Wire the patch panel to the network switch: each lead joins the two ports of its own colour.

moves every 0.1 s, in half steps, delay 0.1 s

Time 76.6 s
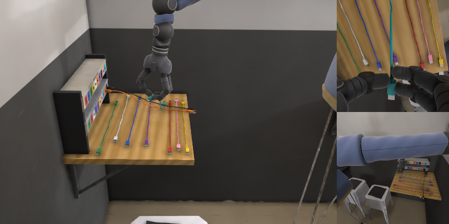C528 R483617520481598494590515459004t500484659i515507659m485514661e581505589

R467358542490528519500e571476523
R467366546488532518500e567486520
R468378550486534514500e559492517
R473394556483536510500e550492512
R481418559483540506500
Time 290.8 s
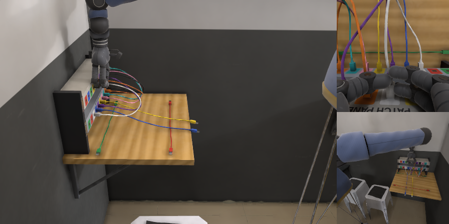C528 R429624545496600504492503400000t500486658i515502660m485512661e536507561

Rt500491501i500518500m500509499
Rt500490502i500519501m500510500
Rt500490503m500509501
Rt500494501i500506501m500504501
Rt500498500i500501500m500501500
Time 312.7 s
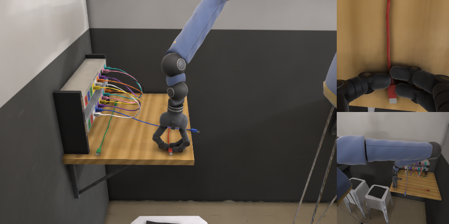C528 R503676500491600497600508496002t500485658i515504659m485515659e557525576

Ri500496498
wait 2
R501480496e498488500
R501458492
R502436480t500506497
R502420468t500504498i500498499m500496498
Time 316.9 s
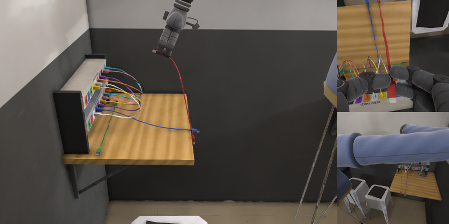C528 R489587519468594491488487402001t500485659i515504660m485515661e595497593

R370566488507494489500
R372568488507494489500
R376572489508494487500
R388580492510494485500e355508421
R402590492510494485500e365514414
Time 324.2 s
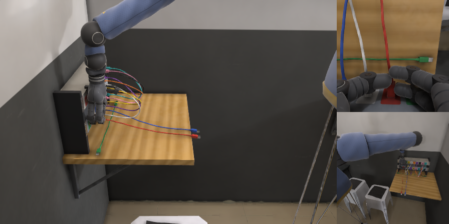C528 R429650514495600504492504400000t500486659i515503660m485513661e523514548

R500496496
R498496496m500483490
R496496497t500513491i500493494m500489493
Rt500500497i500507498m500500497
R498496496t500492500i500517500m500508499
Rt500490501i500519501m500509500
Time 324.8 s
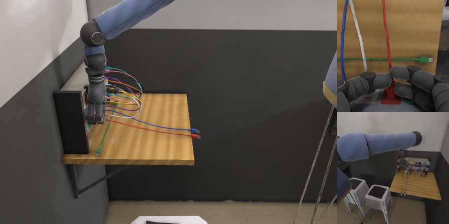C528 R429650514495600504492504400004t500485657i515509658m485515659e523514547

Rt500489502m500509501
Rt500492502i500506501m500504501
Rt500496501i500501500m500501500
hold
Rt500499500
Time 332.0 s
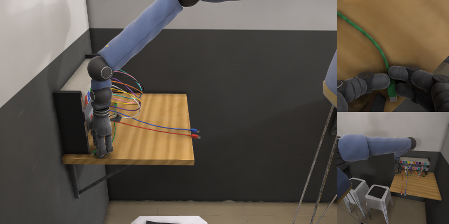C528 R432676495488599503553509415002t500484657i515502659m485515660e517526538

R503478496
R507458493t500504499i500497499
R516436484e506466515
R527422477t500503500i500498500e506456517
R535404470t500503499e513452525
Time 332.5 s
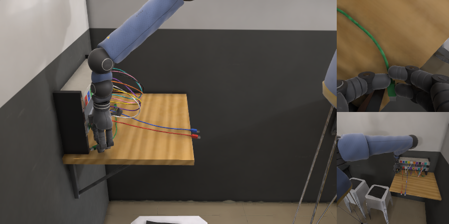C528 R435664492488599503553509416001t500485658i515502659m485514660e519518542

R534390468i500498499m500496499e513446523
R528378468500502498500t500504498i500497498m500495498
R514364468498504500500t500505498
R495356472496504502500t500506497i500496497m500494497e512434513
R477350475495504507500t500507496e511428509
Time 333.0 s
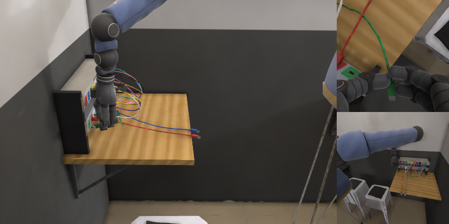C528 R440631485486599502551509414000t500485659i515502660m485514660e524501549

R467348478493508509500m500493497e513434508
R468354482491510511500e522446517
R470360486489510511500e525452519
R476370489489512511500e524456517
R477386493489514509500
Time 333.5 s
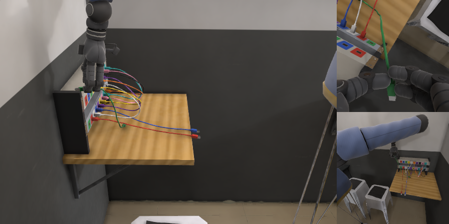C528 R431594481475597496542507410000t500485659i515502660m485513660e531485554

R477404495491514507500
R482422502493516505500t500506497m500494497
R493438509492518503500t500504498i500498499m500496498
R506452513492518501500t500503498
R520464518494518501500e523492519
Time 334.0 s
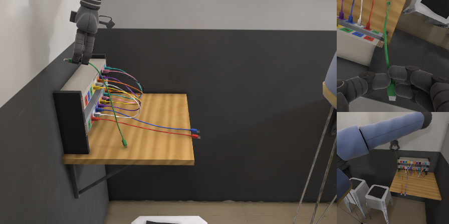C528 R427575483471595492528501404000t500485659i515502660m485513660e535480558

R534468516494518501500e527492523
R548468512494520499500i500498499
R565468508494520499500
R579470506494520497500
R593470501494518497500t500504498i500497498e551500538
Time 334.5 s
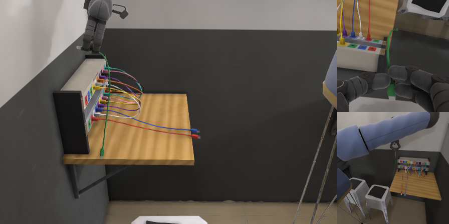C528 R441567487470595492510495401000t500485659i515502660m485513660e546478566

R604472495494518497500t500505498m500495498e555500540
R615480498496518497500t500506497i500496497e564506547
R622484507496518497500m500494497e573510550
R627492521496516497500t500507496i500495497m500493497e587518556
R629496535496516497500e600528560
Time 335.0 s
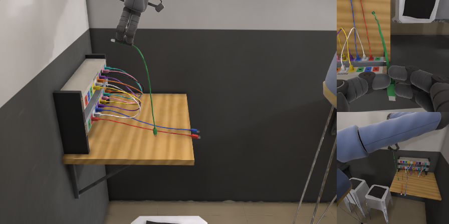C528 R471563489469595492493490401000t500485659i515502660m485513661e565479579

R628500545496514497500e610536559
R625502549496514497500e615540554
R616506546496512497500e617540548
R606510539498510496500e608544541
R592516525498508496500
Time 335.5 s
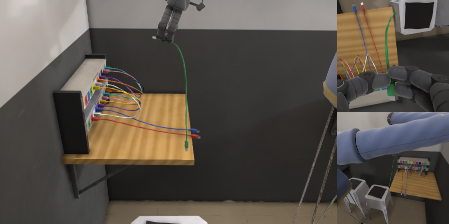C528 R503564502469595492481486403000t500485659i515502660m485513661e594489592

R576524511498506496500
R548530498500504496500
R519538492t500506497i500497498m500494497
R486548488501500496500t500504498i500498499m500496498
R458556489501498496500t500503498i500499499
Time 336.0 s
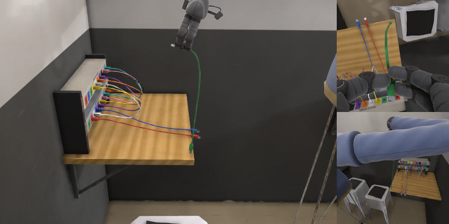C528 R512574502471595493477486404000t500485659i515502660m485513661e599494594

R429558493504496498500t500504498e444494485
R407558497506496497500i500498498m500495498
R385554500505496495500t500505497i500497497
R371554504507494493500i500496497m500494497
R362556505507494493500t500506496e387494449
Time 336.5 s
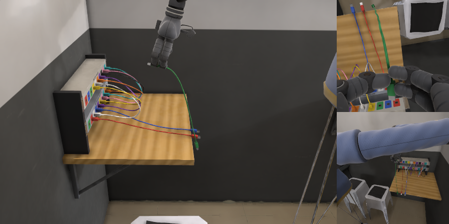C528 R489589502476597495480490403000t500485659i515502660m485513661e581492588

R360558505509494493500t500507496i500495497m500493496e384496442
R366562504509494493500e385506435
R377570503509494493500e389514429
R389580501511496493500
R405588501513496490500
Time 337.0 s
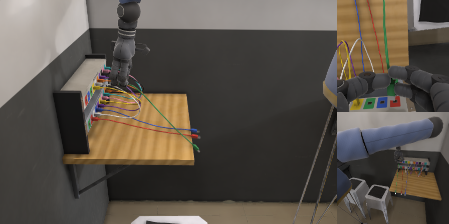C528 R451610504486599502485500401000t500485659i515502660m485513661e543493567

R424594501511494491500
R440596501509494493500e420544425
R456592503507496495500
R470582502506496497500
R486568502504496500500
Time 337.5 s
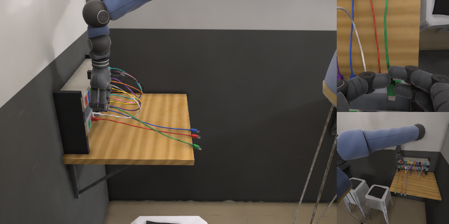C528 R436636505495599509490508401000t500485659i515502660m485513661e524504549

R494552501502496502500
R500542498
R500536496500498502500t500505497i500497498m500495497
R502528498t500503498i500499499m500496498e488520487
R502518498e493512491
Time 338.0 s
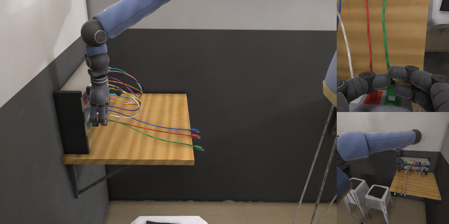C528 R434648505495599510492509401000t500485659i515502660m485513661e521511546

hold
Ri500498499
hold
R502496500500498500500
hold
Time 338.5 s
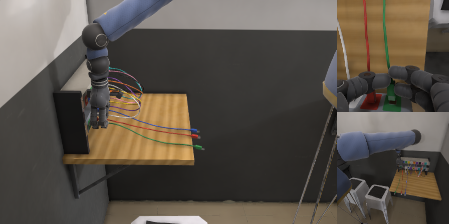C528 R434649505494599509493509401000t500485659i515502660m485513661e521511546

hold
hold
R502496498511490505500
R500496498519480510500
R498498496513484508500t500504498
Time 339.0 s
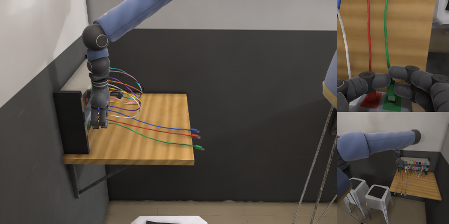C528 R434649505490598515500516401000t500485659i515502660m485513660e520510545

R494498497504494503500
R496498500502502500500
R498498500500504500500
R498498496500510500500
R497496490500516500500
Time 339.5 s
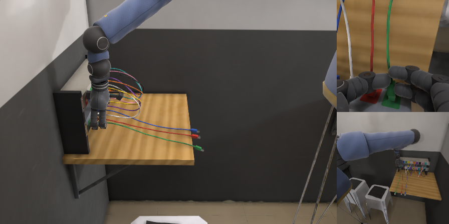C528 R432650505489598517499517402000t500485659i515502660m485513661e519511543

R494494487502516500500
R495496491502512500500
R495496493500506500500
Rt500505497i500497498m500496498
Rt500506497m500495498
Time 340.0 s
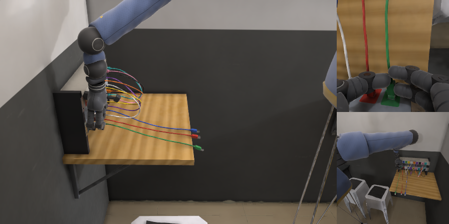C528 R431649504491598519490518402000t500485659i515502660m485513660e517512540

Rt500506496i500496497m500495497
Rt500507496m500494497
Rt500509494i500494496m500492496
R494496497500496502500t500515490i500490493m500488493
R490496497500494502500t500519488i500486491m500484491
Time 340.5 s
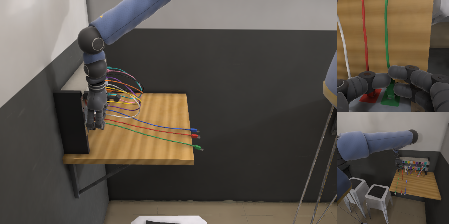C528 R431649504491598519490518402000t500485659i515502659m485512660e517512540

R488496497502492502500t500519487
R481496496502492504500
R475498497501494508500
R471498495499496508500m500484491
R473496495499502506500i500487490
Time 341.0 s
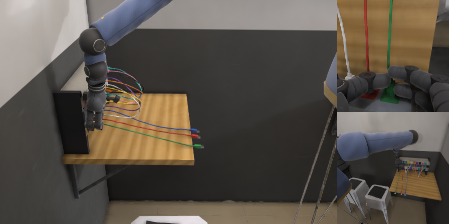C528 R429650504486597519494519402000t500485659i515501660m485512660e518512541

R475494493500508504500e488504483
R481494490500510500500e483502478
R489494491499508494500e485502480
R495494493497500494500e493502491
R501492496497494494500e498500498
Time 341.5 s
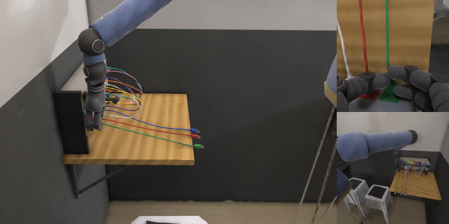C528 R429650504489597520488519402000t500485659i515500660m485512660e516512539

R504492498499492494500e500498498
R505492495e495498493
hold
hold
Rt500520486
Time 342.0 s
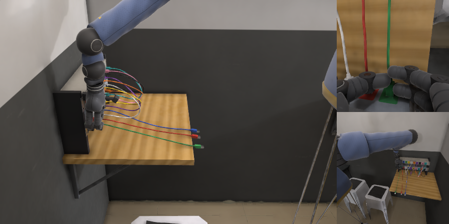C528 R430650504491598519492519402000t500485659i515501660m485511660e516511539

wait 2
R500492496m500484491
R498494496t500519487m500485491
Rt500513491i500495494m500490494
Rt500501498i500509498m500502498
R498494498t500493499i500519500m500509500
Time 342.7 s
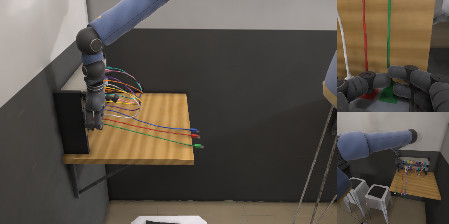C528 R430650504491598519492519402000t500485660i515502660m485511660e516511539

Rt500491499i500520500m500511500
Rt500490500i500515501
Rt500492501i500506501
Rt500497500m500501500
Rt500501500
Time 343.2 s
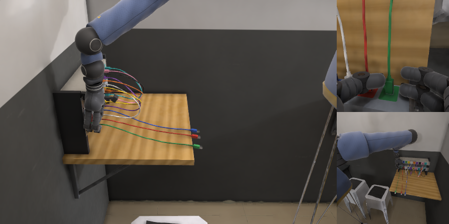C528 R429649503491598519492519402025t500474659i515522660m485522660e516511539

hold
Rt500502500
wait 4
R504496498
hold
hold
hold
R510476499500498500500
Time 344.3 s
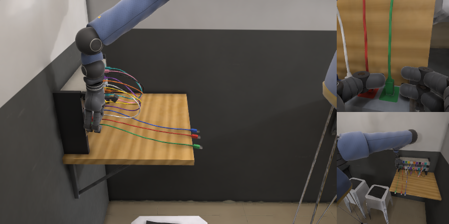C528 R429649504491598519492519402023t500476658i515522660m485522660e516511539

R522456497498492498500
R542442499498472498500
R562442498496448497500
R573450501493428495500e559458567
R577462503493416491500
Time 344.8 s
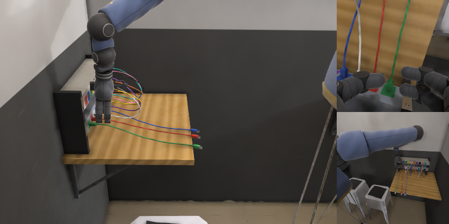C528 R439638504488598514519516403023t500477658i515522660m485522660e524504549

R577468501495412491500
R574468499497412490500
R574470499499412488500
R576472499499412488500e552498544
R580476498501410490500
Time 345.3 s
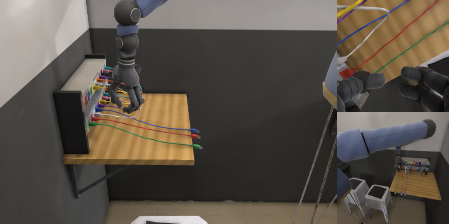C528 R461629504490600500589509455023t500477658i515522660m485522660e543495567

R583484500503412490500
R584494498505412491500
R586502497507412495500e542518531
R591516499508412499500
R595530500508412501500
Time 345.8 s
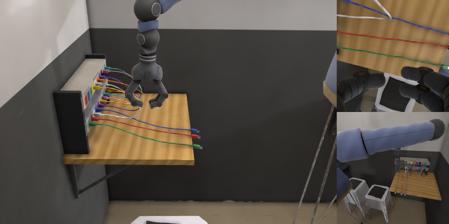C528 R484629504495600500594505535023t500477658i515522660m485522660e555497575

R597544498506414503500
R601558500505416507500e559530535
R599568500501422510500e569534540
R595574500499428510500
R591576501497432510500
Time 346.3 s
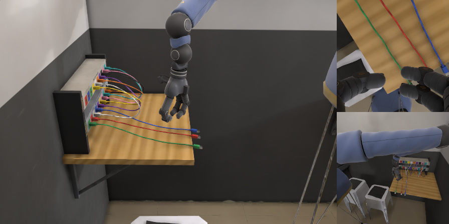C528 R509646504488599497545508589023t500477658i515522660m485522660e570504584

R585576502495436509500
R567572502495450507500
R549566502497464506500
R526556501499480504500
R512546499498492500500e508530501
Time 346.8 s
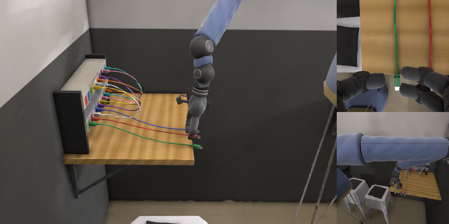C528 R524664505485598489505512599023t500477658i515522660m485522660e582513589

R504526498
hold
hold
hold
R504508500499498508500e532514512
